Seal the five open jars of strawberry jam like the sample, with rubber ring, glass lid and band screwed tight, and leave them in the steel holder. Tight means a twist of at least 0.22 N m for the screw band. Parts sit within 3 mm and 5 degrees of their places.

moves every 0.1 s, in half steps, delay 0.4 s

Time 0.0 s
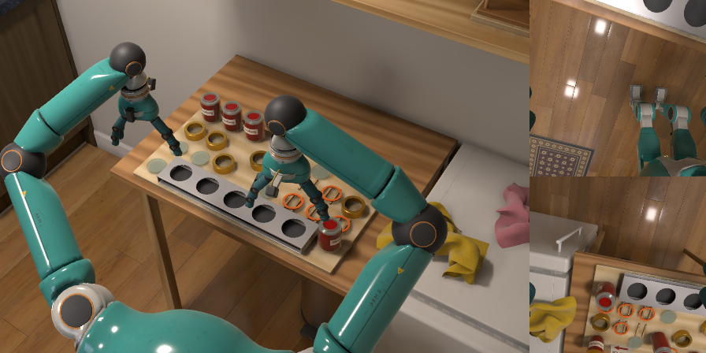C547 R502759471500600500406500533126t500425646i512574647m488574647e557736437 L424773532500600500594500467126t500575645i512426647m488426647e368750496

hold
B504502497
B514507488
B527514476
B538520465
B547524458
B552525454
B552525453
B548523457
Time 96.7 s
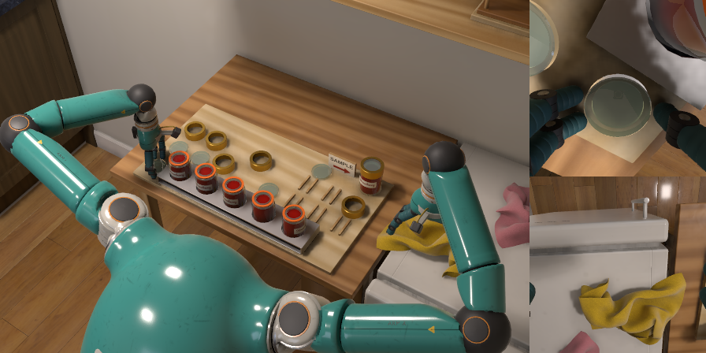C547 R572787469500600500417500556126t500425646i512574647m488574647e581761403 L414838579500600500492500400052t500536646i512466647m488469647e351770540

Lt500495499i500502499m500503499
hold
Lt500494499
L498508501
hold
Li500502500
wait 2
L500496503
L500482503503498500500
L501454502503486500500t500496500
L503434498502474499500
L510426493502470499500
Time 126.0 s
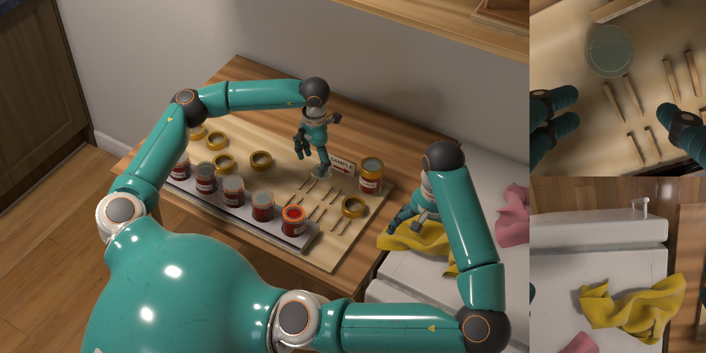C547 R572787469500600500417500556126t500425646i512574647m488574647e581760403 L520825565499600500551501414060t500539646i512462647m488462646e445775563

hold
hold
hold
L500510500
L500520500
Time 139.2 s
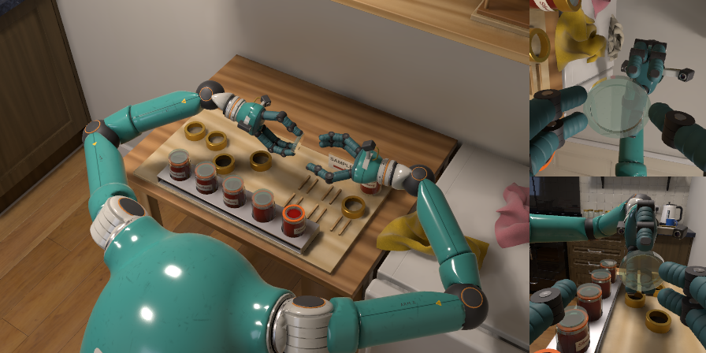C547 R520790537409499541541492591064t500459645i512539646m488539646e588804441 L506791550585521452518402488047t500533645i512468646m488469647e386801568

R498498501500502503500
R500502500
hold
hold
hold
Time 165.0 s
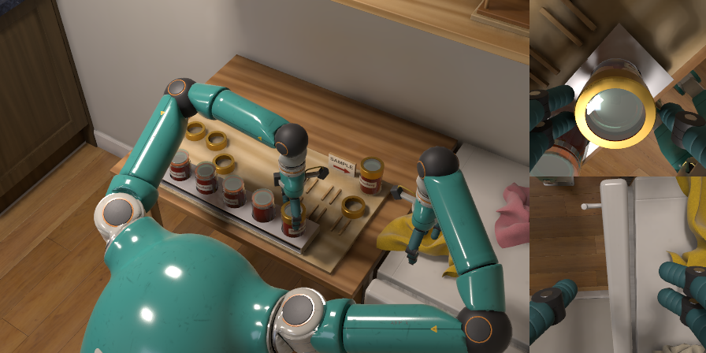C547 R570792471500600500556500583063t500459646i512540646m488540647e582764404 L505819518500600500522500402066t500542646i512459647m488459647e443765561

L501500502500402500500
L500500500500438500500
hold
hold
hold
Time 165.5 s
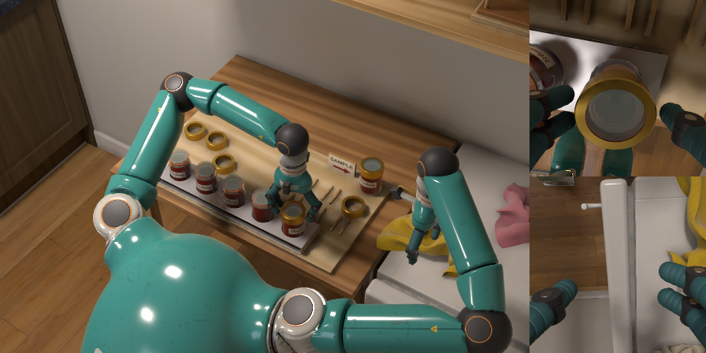C547 R570792471500600500556500583063t500459646i512540646m488540647e582764404 L505819519500600500593500463066t500542646i512459647m488459647e442759559

Lt500492500i500508500m500508500
Lt500488500i500512500m500512500
Lt500489500i500512500m500512500
Lt500493499i500505499m500505499
Lt500481495i500514497m500514497
Lt500469488i500523493m500523493
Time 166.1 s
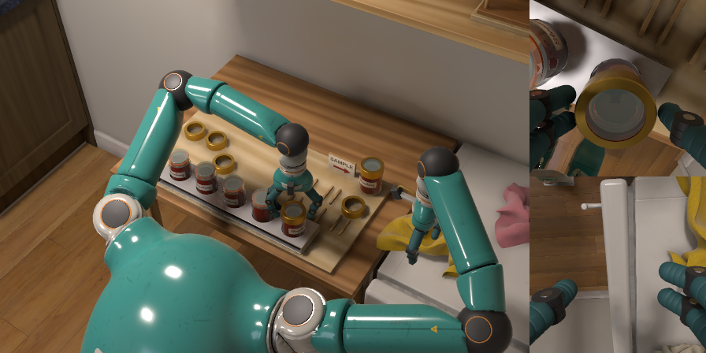C547 R570792471500600500556500583063t500459646i512540646m488540647e582764404 L505819519500600500598500481059t500538646i512462647m488462647e442757559

Lt500467488i500526493m500525493
Lt500466487i500528492m500528492
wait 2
L500502500500520500500
L499508498500554500500
L499512498500578500500
L500516500500588500500
L500518500500588500500
L497518500500588500500
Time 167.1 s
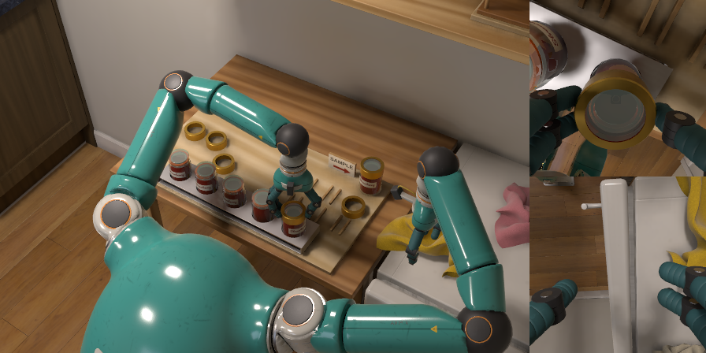C547 R570792471500600500556500583063t500459646i512540646m488540647e582764404 L505819518499600500597501475050t500533645i512466647m488466647e442758559

L497518500500590500500
L498518501500590500500
L498520501498588501500
L498520501498590501500
L498518501500590500500
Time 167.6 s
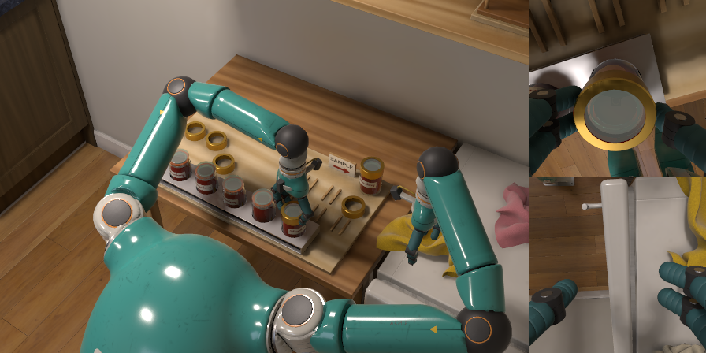C547 R570792470500600500556500583063t500459646i512540646m488540647e582764404 L505819518500600501551501414050t500533645i512465646m488466647e443764561

L498518501500590500500
L498520501501588502500
L498518501501588502500
L500518503501588502500
L500518503500590503500
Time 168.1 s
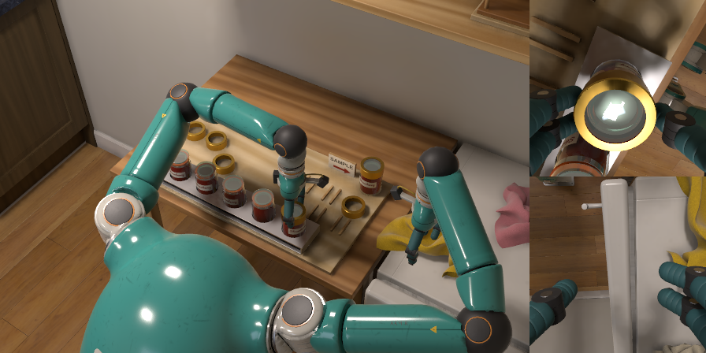C547 R570792470500600500556500583063t500459646i512540646m488540647e582764404 L504820518501600501471501404050t500533645i512466646m488466647e444770562

L500518503501590502500
L500520503500588500500
L500520503500588500500
L500518503501574502500
L501518502501542502500
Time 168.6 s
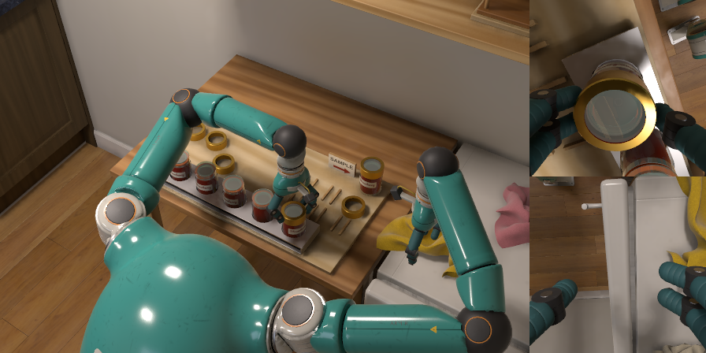C547 R570792470500600500556500583063t500459646i512540646m488540647e582764404 L504820519500600500410501457050t500533645i512466646m488466647e445775563

hold
L498518501
hold
L500518500498514501500
L500520503498548501500
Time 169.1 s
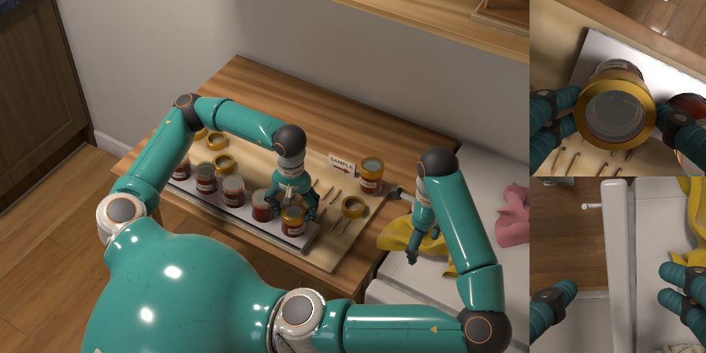C547 R570792470500600500556500583063t500459646i512540646m488540647e582764404 L504820519501600501403501522050t500533645i512466646m488466647e446779564

L500522503500562500500
L501522502501540502500
hold
L500520500
hold
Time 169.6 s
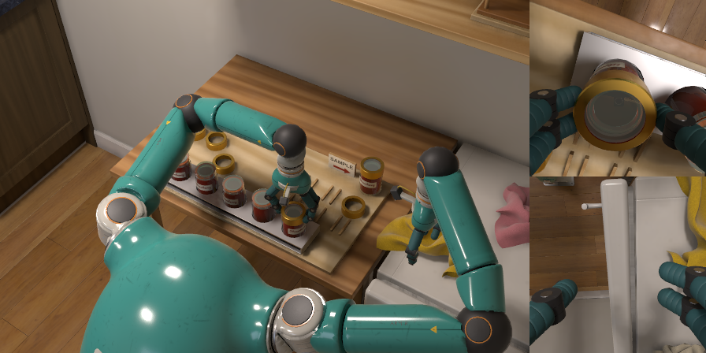C547 R570792470500600500556500583063t500459646i512540646m488540647e582764404 L504820519501600500407501537050t500533645i512466646m488466647e446780564

L500518500t500479495i500517497m500517497
L500512500t500496500i500503500m500503500
L500506500t500501500i500499500m500499500
Lt500502500i500498500m500498500
Lt500503500i500497500m500497500
L499504498500502500500t500506500i500494500m500494500
L500492500t500507500i500494500m500494500
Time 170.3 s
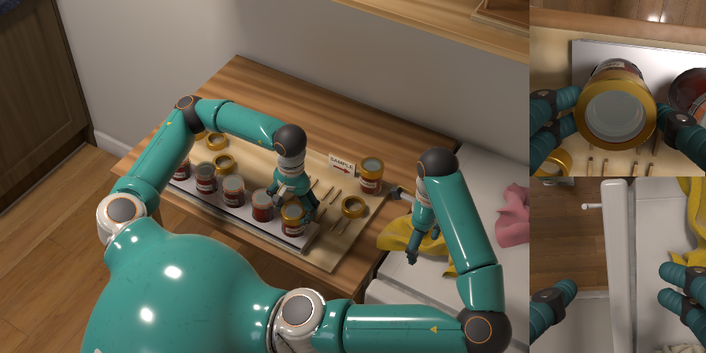C547 R570792470500600500556500583063t500459646i512540646m488540647e582764404 L504820519500600500414500552051t500534645i512465646m488466647e446780564

L500468500t500505500i500497500m500496500
L505452504500482500500t500502501
Re500500500 L523454510500440500500e500440487
L542470518498406501500e505434481
L554486524498390501500
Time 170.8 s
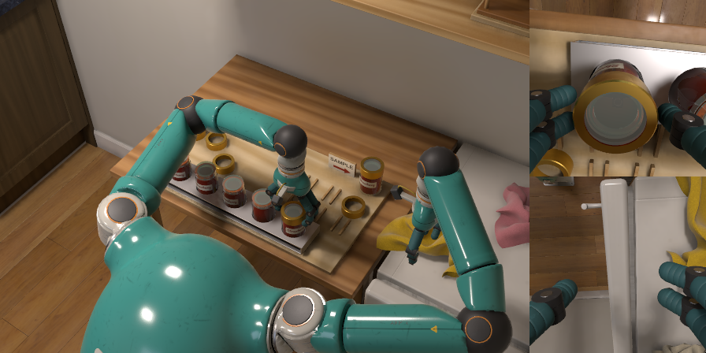C547 R570792471500600500556500583063t500459646i512540646m488540647e582764404 L504820519500600500415500553064t500541645i512459646m488460647e447780564

L555502526500390500500
L556510527500388500500
L556516527499388498500
L555518526502390499500e527492479
L557522525502390499500e532494476
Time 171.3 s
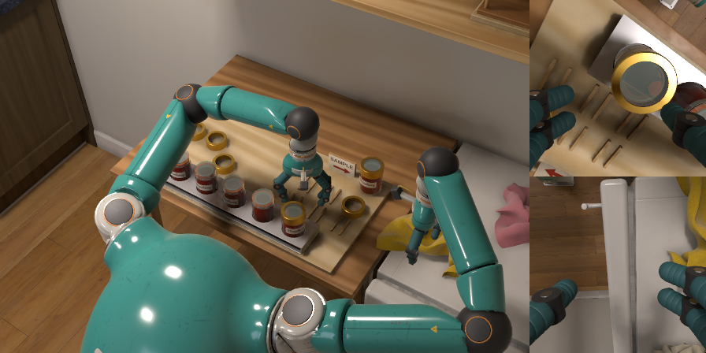C547 R570792470500600500556500583063t500459646i512540646m488540647e582764404 L512810522499600500400499495067t500543646i512458646m488459647e449768560

L555524523500390500500e532500476
L551530524500390500500
L548530523502390499500
L544540521500390500500
L542544518499390498500
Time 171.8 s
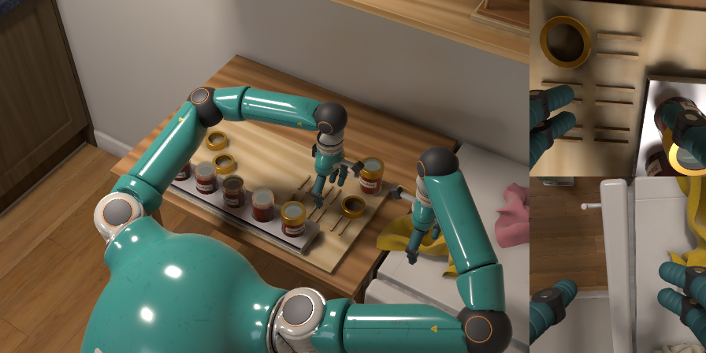C547 R570792471500600500556500583063t500459646i512540646m488540647e582764404 L528814530500600500455500411067t500543646i512458646m488459647e457767554

L534548514502398499500
L519544508502422499500
L507536502500450500500
L501520502500476500500
hold
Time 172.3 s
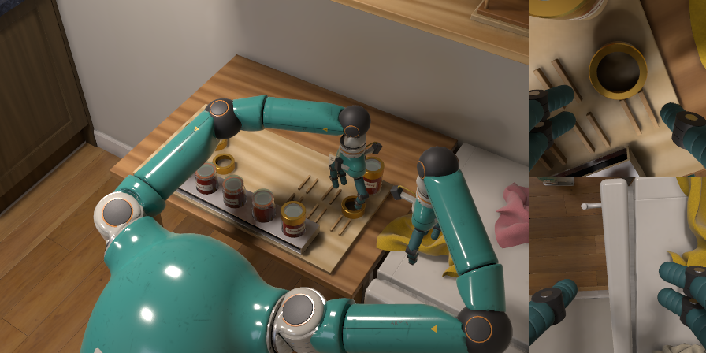C547 R570792471500600500556500583063t500459646i512540646m488540647e582764404 L541824536499600499554500416067t500543646i512458646m488459647e467771547

hold
L500512500
L502524499
L500526500
L500518500
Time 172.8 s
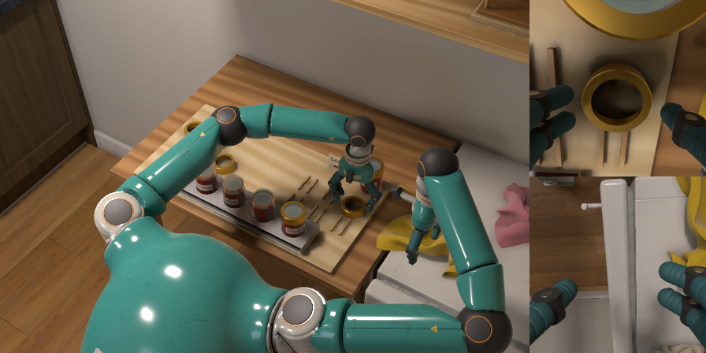C547 R570792471500600500556500583063t500459646i512540646m488540647e582764404 L543831537499600500584501446067t500543646i512458646m488459647e469774546

L500508500
hold
hold
L500500500t500492500i500508500m500508500
Lt500488500i500512500m500512500
